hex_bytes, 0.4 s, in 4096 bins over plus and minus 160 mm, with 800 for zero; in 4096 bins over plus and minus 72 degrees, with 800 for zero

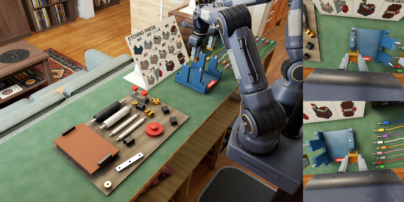R 336 584 1197, -6 100 4, 64 1 76, 25. L 226 583 1068, -5 100 4, 65 0 76, 25. Base. Camera 773, 1 64 77, 100 -1 0

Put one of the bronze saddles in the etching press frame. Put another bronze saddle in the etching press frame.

8057AE8DC8037FE7F2FFF7E97B48E78047FE7F2FFF800800800
